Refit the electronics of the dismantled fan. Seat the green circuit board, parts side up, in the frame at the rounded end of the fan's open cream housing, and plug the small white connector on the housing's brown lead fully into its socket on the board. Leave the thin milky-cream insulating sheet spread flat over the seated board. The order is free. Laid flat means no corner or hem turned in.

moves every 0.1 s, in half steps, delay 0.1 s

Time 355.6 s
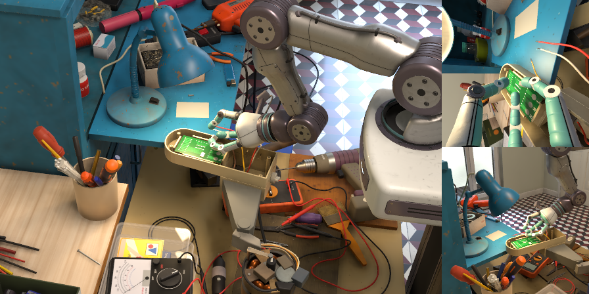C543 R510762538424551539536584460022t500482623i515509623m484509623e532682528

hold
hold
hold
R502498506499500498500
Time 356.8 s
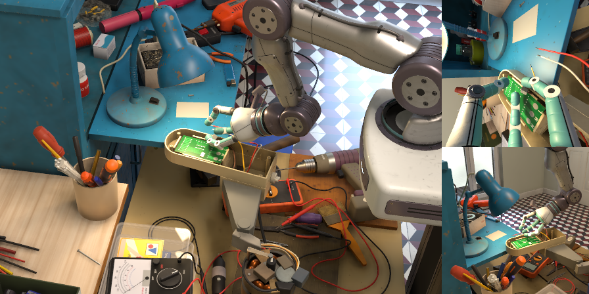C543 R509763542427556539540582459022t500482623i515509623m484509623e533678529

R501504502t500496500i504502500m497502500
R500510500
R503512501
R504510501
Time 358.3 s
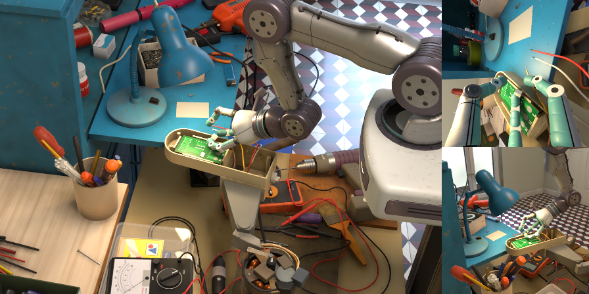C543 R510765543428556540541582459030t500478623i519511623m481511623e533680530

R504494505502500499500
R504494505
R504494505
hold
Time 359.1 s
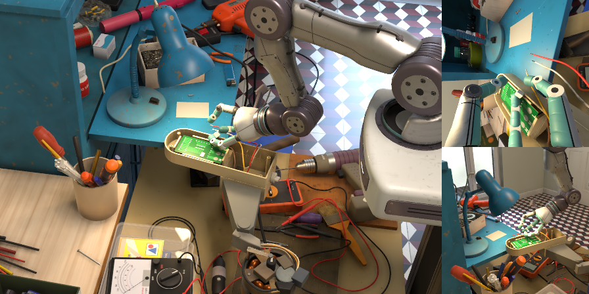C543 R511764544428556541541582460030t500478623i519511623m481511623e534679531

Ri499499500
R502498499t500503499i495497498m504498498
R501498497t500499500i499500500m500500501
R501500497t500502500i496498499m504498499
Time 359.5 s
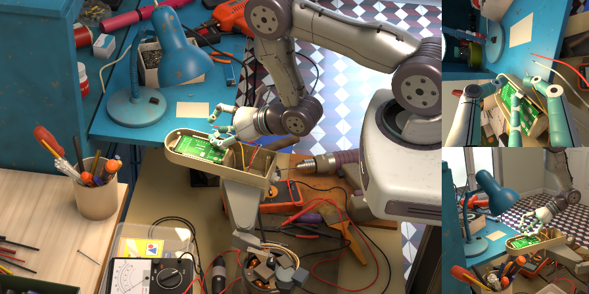C543 R510764544428556541541582460026t500480622i517510622m483510622e534679531

R501500497t500501501i500500501m500500501
R501500497498500501500t500502500i497498499m503498499
R501498497i500500501m500500501
R503498497t500503499i496498499m504498499
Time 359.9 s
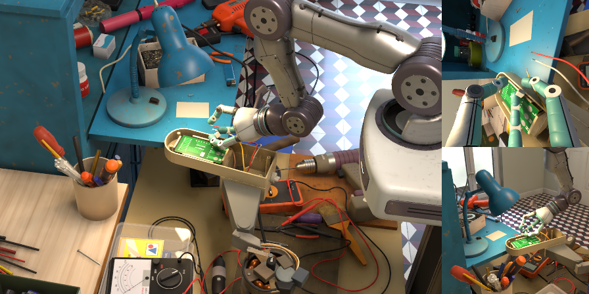C543 R510764543428556541541582460023t500481623i515509622m484509622e533679531

R502498495t500499500i501501500m499500500
Rt500503499i497498498m504498498
R501500497t500499501i501501501m499501501
Rt500502499i497498499m503498499
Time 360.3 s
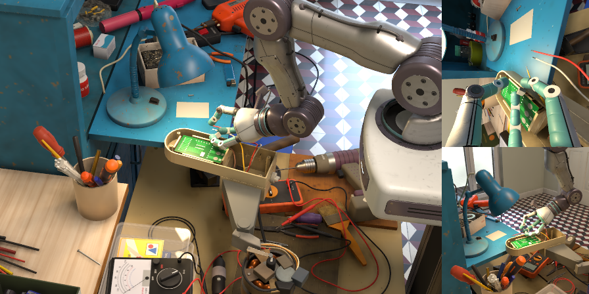C543 R511764542428556541541582460019t500482622i514508622m486508622e533679530

R502500499500500500500
Rt500500501i502501501m499501501
R500500500
Rt500498501i504502501m496502501
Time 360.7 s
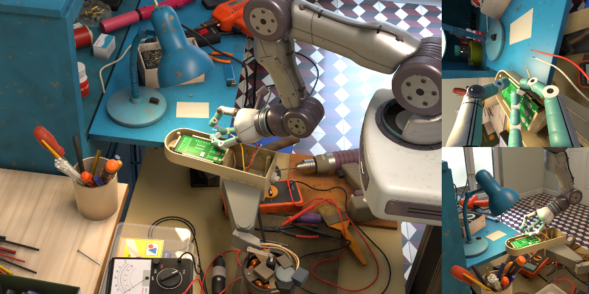C543 R511764542428556540541582460019t500483623i513508622m486508622e533679530

R501498502
Rt500498500i502501500
R503496503
R503496503
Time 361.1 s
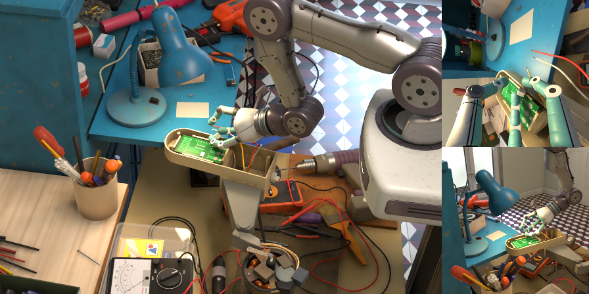C543 R511763542428556540541582460025t500481623i516510623m484510623e533679530

R504498501
R506500498
R506500498
R506500498
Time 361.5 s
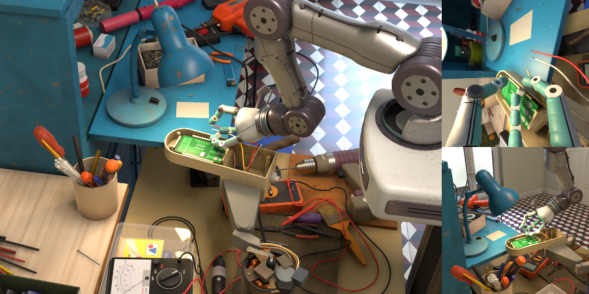C543 R511763542428556541541582460025t500480623i517510623m483510623e533679530

hold
hold
hold
hold
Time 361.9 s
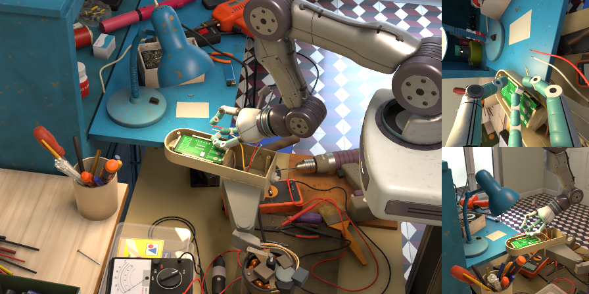C543 R512763542428556541541582460026t500480623i517510623m483510623e533679530

hold
R501498502
hold
hold
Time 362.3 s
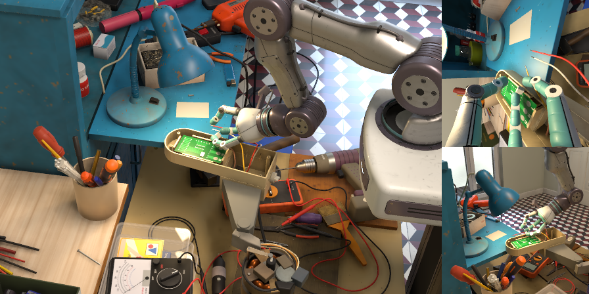C543 R512763542428556541541582460026t500480623i517510623m483510623e533679530

hold
R501500496
R502502493t500506500i495497500m505497500
R502502495498500501500t500503499i498499499m502499499
Rt500505498i494497497m506496497
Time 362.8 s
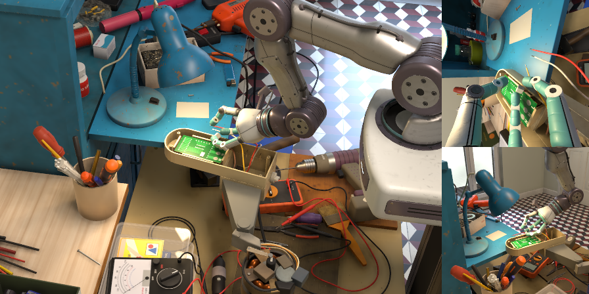C543 R512763541428556540541582460024t500481623i516509623m484509623e533679530

R502500499t500505500i496498500m504498500
Rt500503501i498499501m502499501
Rt500503501i499499502m501499502
Rt500503500i497498500m503498500
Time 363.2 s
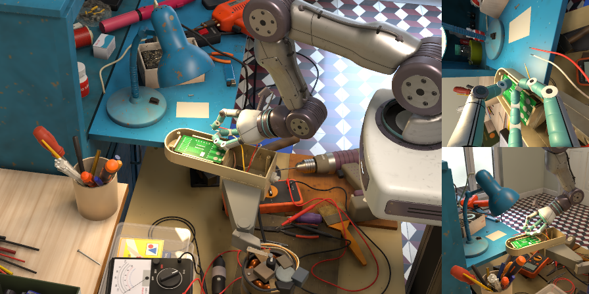C543 R512763541428556540541582459013t500487623i512507622m488507623e533680530

Rt500501500i499500500m501500500
Rt500503498i496498497m505497497
Rt500505498i494497497m506496497
hold
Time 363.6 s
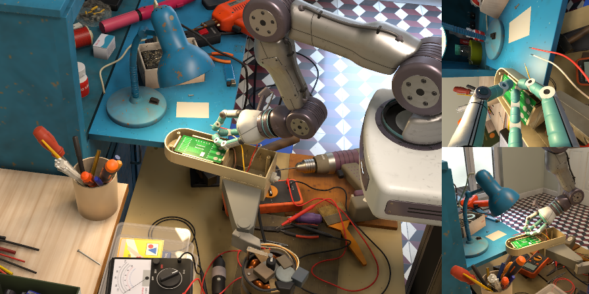C543 R512763541428556540541582459008t500490623i510506622m490506623e533680530

hold
hold
hold
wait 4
R503496501t500499500i498499499m505497497
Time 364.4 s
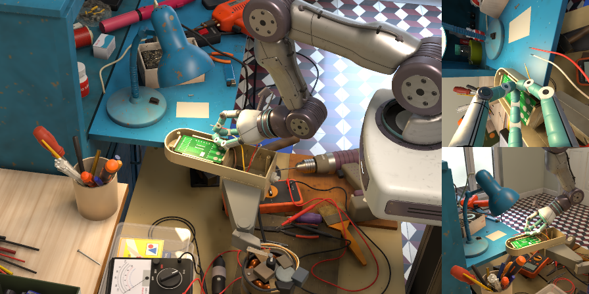C543 R512763541428556540541582459004t500494621i508505622m490506623e533680530

R504494505499500498500t500495501i501501500m501500499
R500490506495502491500t500489502i508504502m494503500
R498486507484504480500t500488501i509505501m492504500
R494486508468510463500
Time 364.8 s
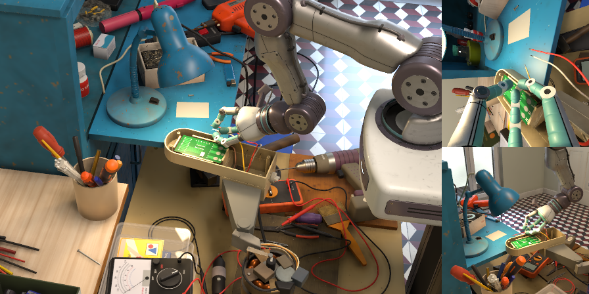C543 R512762542430560539544579456014t500486623i512507623m488507623e533677530

R492488507456514448500t500496500
R489492506451516439500
R491496505451516434500
R495498504462514446500
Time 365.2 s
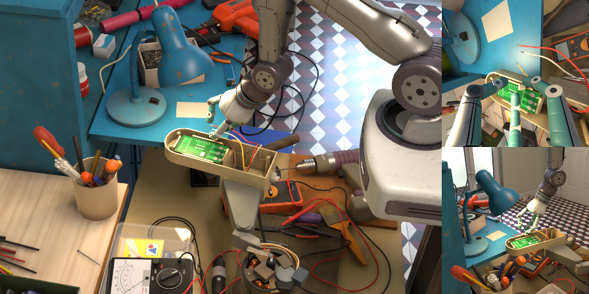C543 R510761543462590522561542433026t500480623i517510623m483510623e539655527

R501498502481508471500
R504500499494502489500
hold
hold
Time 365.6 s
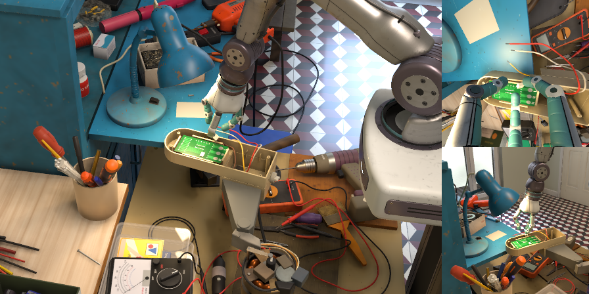C543 R510761543480597511563521426026t500480623i517510623m483510623e540653527

R504500499500500500500
hold
R503500501
R498504501502492499500
R495508498504480499500
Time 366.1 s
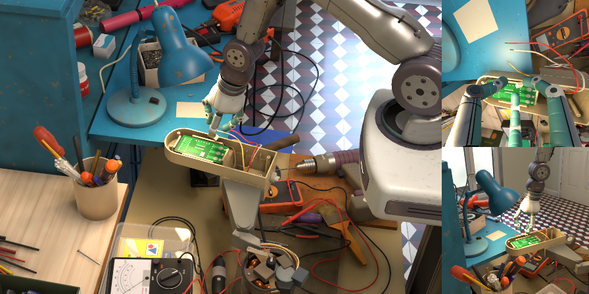C543 R510761543480597511563521426026t500480623i517510623m483510623e540653526

R492512496506474498500
R495516498504480499500
R500518500501490497500
R503512503
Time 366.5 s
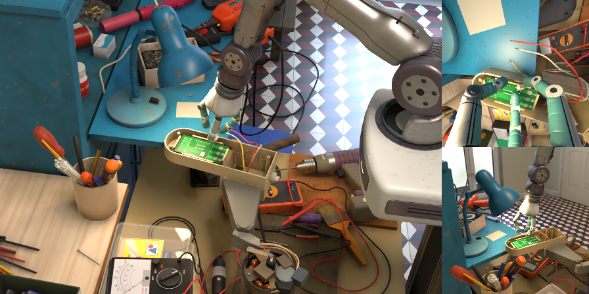C543 R509764542480597511574522436026t500480623i517510623m483510623e538655526

R506506504500504500500
R506502506499510503500
R508498506499514503500
R508496506496516501500
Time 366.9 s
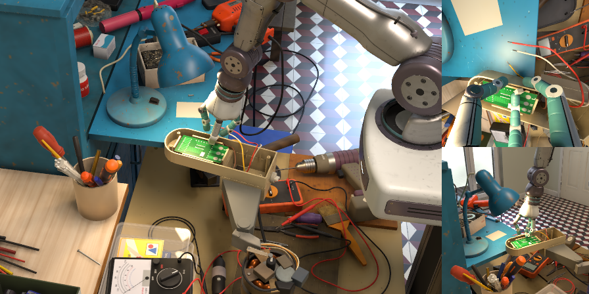C543 R510766543480597511573522435026t500480623i517510623m483510623e538657527

R508496504496518501500
R506496504497520503500
R506496504497516503500
hold
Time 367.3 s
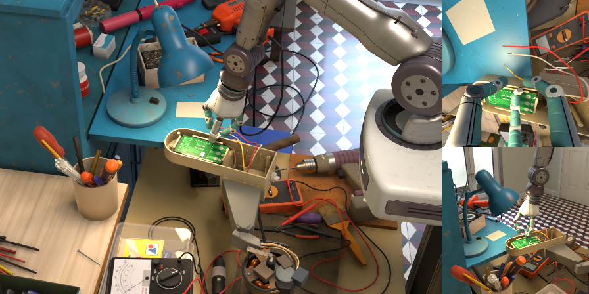C543 R511765544480597511563521426026t500480623i517510623m483510623e539656528

hold
hold
hold
R500498500498504501500
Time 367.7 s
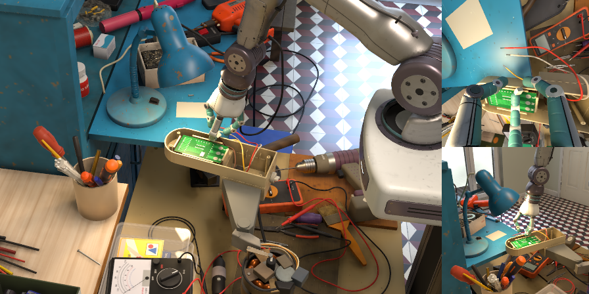C543 R511765544480597511561521423026t500480623i517510623m483510623e539656528

R499496498498506501500m501500500
R499496496t500504499i495497498m505497498
R499498496t500504500i497498500m504498500
R501498496t500502500i499499500m501499500
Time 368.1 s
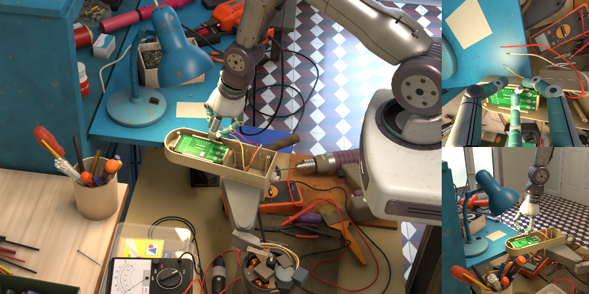C543 R511764543481597511558521422022t500482622i515509622m485509622e539655528

R501498496t500502499i497499499m503498499
Rt500501501i499499501m501500501
R500500500500502500500t500502499i498499499m503498499
Rt500502501i499499501m502499501
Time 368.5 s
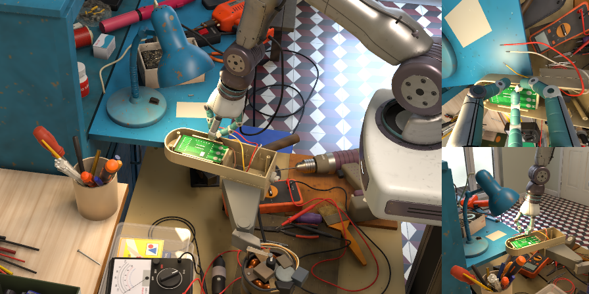C543 R511764543480597511558521421017t500484623i513508622m487508623e539655527

R503500501500500500500t500504501i497498501m503498501
Rt500503501m503498501
R500498500t500503500i499500500m501499500
Rt500503498i496498497m505497497
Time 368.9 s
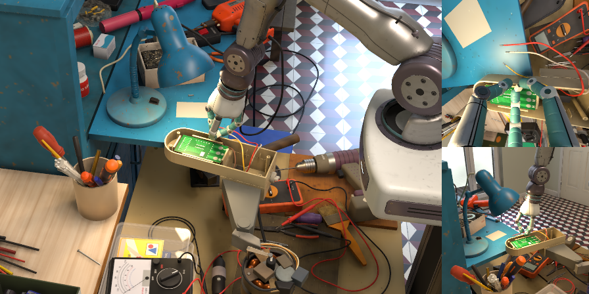C543 R511764543481597511558521421012t500488623i512507624m489507624e539655527

Rt500503498i495497497m506496496
R503500501t500504498i493496497m507496496
hold
hold
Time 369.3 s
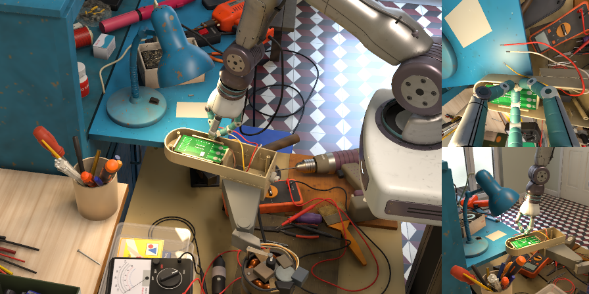C543 R511764543481597511558521421008t500492621i512507623m490506623e539655527

hold
hold
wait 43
R506488500501498502500
R513476495503496503500
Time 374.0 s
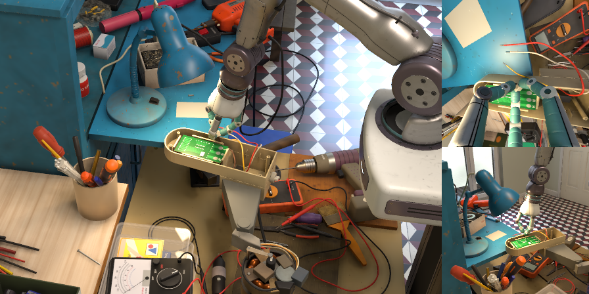C543 R511764543480597511558521421007t500493621i512507623m490506623e539655527

R521470488507492508500
R522472479511488513500
R518478473514482516500
R510484467516480520500
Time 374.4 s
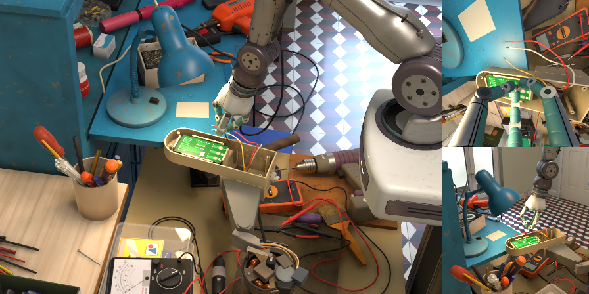C543 R514758540473595515562529427007t500493621i512507623m490506623e541649526

R500490464516480522500
R492496465516480522500
R486502471516480522500
R479506478517482524500
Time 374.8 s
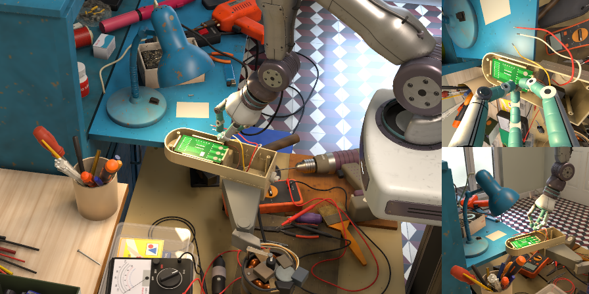C543 R514756533456587521566547441007t500493621i512507623m490506623e539649522

R475510483517484526500
R471514489517486526500
R469516496516490526500
R468518501514492527500
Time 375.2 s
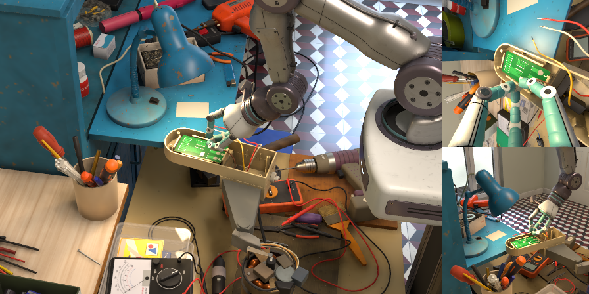C543 R508759530439575525562565455007t500493621i512507623m490506623e534658520

R472520504511496526500
R475520507509498520500
R485512505505498513500
R496504501502500506500
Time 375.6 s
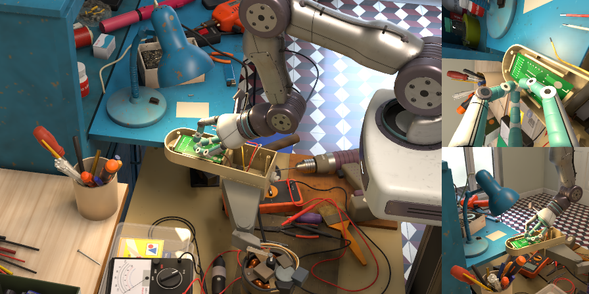C543 R501762531427563528552577462007t500493621i512507623m490506623e530671520

hold
hold
hold
hold
